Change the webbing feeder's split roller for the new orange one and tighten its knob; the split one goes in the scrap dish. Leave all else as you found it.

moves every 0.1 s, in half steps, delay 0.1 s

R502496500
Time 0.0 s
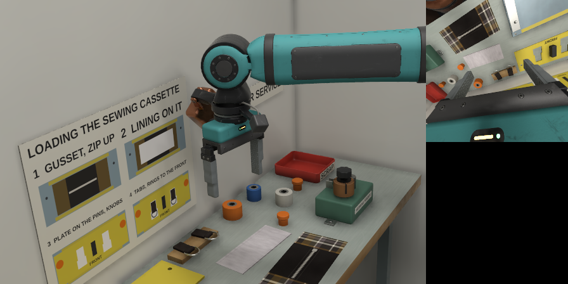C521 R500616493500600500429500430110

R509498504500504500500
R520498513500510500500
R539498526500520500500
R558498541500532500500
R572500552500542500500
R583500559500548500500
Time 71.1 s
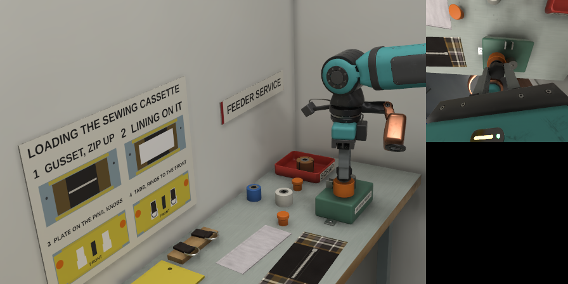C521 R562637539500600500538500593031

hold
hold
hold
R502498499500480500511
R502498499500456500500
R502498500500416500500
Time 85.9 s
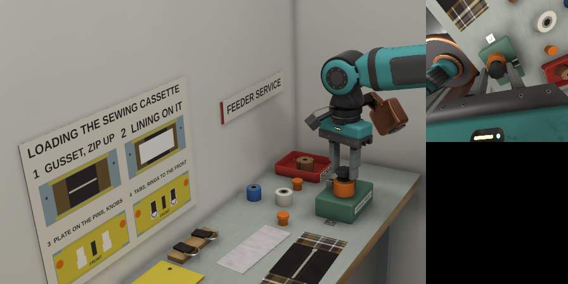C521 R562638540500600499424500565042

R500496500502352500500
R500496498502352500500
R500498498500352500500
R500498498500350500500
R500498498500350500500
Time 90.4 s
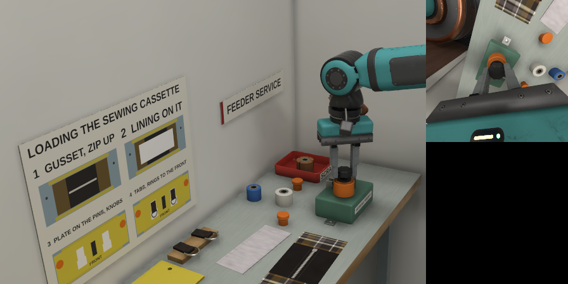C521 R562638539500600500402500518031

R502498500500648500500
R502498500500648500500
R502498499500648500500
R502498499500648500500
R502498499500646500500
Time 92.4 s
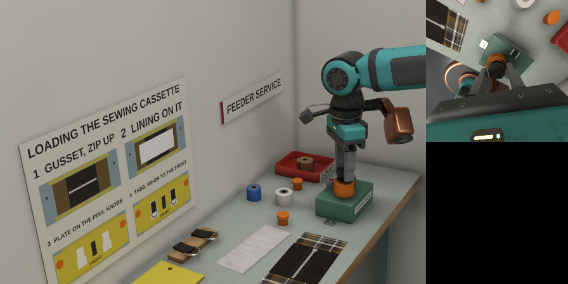C521 R562638540500600499466500594042

R500498500502350500500
R500496500502350500500
R500496500502350500500
R500498500502350500500
R500498500500350500500
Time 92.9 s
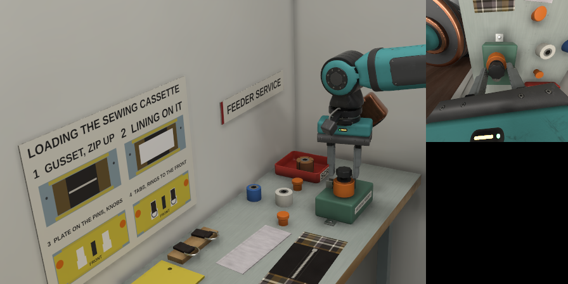C521 R562638540500600500402500518042

R500498500500350500500
R500498498500350500500
R500498498502350500500
R501498496502350500500
R500498498502350500500
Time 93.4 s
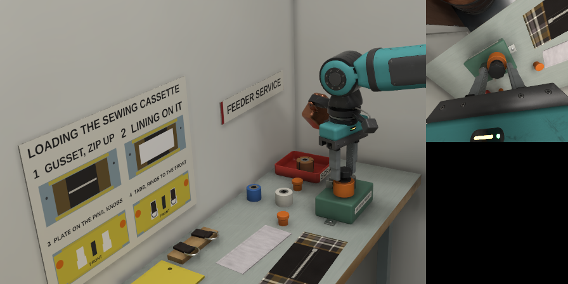C521 R561638540500600500435500424042

R500498498500350500500
R500498498500350500500
R500498498500350500500
R503498497500352500500
R503496497500352500500
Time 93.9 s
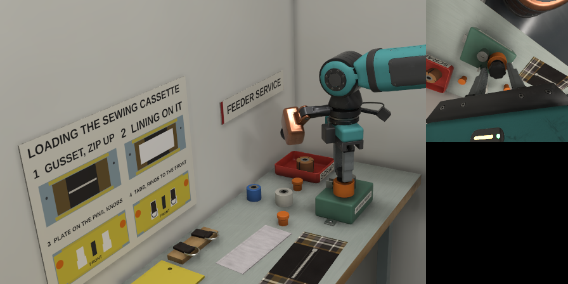C521 R561638539500600501534501406042

R503498497498350500500
R502498499498354500500
R502498499500374500500
R502498499500400500500
R502496499500438500500
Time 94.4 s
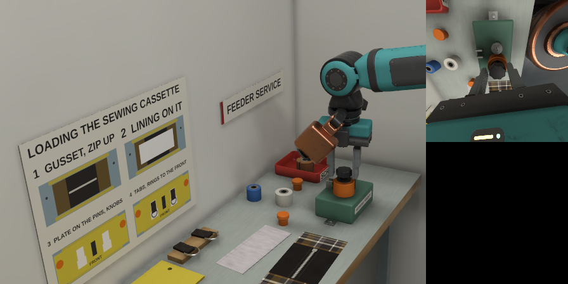C521 R561638539500600500596501472042

R502498499500472500460
R500498500500508500460
R500498500500540500468
R500498500500580500500
R498498500500612500500
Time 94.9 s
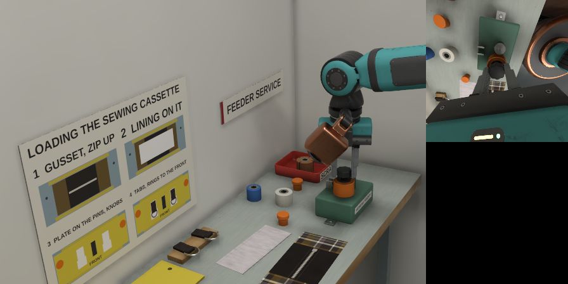C521 R562638539500600500595500468031

R498498500500634500500
R500498502500642500500
R500498502500644502500
R500498502500644502500
R500498502500644502500
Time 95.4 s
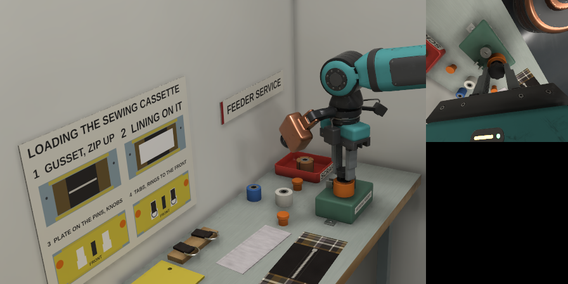C521 R561638539500600500529500404031

R500498502500644500500
R500498502500646502500
R500498502500646502500
R501498502500646502500
R501498502500646502500
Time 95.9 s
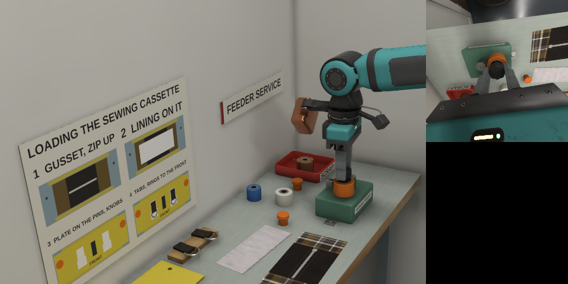C521 R561638539500600500435500424031

R501498502500646502500
R502498500500644500500
R502498500500644500500
R502498500502644500500
R502498500502646500500
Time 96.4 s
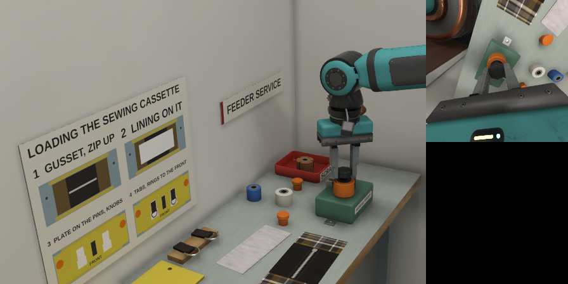C521 R562638540500600500401500513031

R502498500502646500500
R502498500500646500500
R502498500500640500500
R502498500500614500500
R502498500502582500500
